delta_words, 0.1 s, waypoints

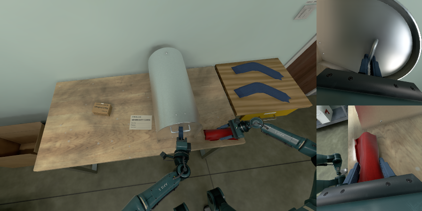R 388 909 299, -74 67 -8, -12 -1 99, 56. L 108 725 259, 8 21 97, -3 -98 21, 8. Base. Camera 1728, -1 87 49, 100 1 0

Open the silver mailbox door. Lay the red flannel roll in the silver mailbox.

R left 1 tipaway 0 close 1 L up 5 near 1 tipaway 0 close 8 B500500500
